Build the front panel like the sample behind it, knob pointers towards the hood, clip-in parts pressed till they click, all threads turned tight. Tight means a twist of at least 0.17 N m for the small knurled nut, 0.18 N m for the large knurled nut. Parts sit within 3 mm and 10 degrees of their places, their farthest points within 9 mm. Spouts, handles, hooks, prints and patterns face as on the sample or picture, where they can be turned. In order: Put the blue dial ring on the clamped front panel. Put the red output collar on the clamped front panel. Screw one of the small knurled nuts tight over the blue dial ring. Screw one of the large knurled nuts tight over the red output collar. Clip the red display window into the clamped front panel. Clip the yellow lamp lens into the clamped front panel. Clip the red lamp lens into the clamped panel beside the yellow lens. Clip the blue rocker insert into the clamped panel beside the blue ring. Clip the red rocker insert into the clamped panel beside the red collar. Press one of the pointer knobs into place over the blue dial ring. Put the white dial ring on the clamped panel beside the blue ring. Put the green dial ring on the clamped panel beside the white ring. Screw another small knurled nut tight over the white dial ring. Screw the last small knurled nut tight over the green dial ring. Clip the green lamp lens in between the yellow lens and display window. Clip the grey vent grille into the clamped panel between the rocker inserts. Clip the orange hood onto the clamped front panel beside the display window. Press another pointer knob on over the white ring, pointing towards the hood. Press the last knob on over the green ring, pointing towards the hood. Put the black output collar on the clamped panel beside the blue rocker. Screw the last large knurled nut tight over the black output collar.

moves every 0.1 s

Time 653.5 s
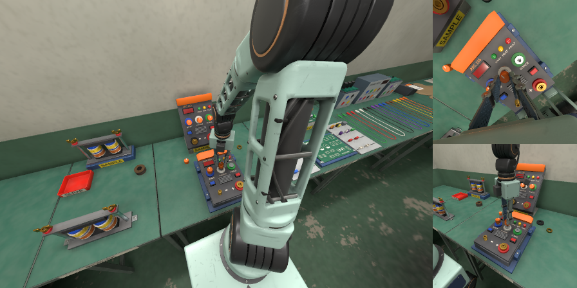C546 R502640356500600500598500482025e519506299

R500511500
R500511500
R500511500
R500513500
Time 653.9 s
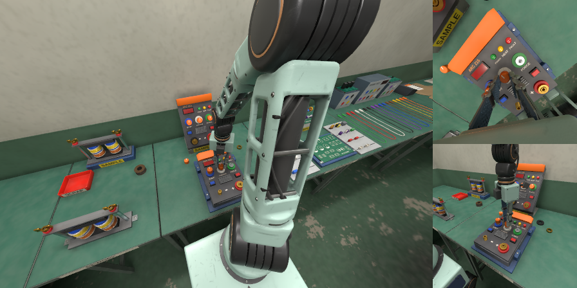C546 R502643357500600501598500483025e519507302

R500514500
R500514500
hold
R500515500
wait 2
R500509500
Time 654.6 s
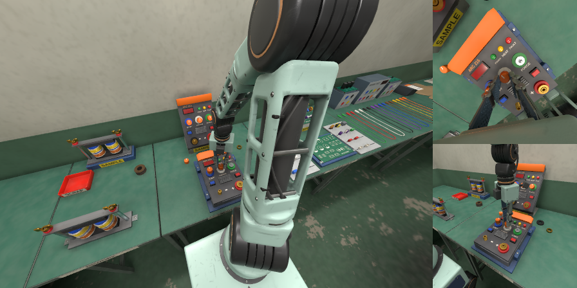C546 R502643357500600501598500483025e519507302

R500505500
R500502500
R500500501
R500499501
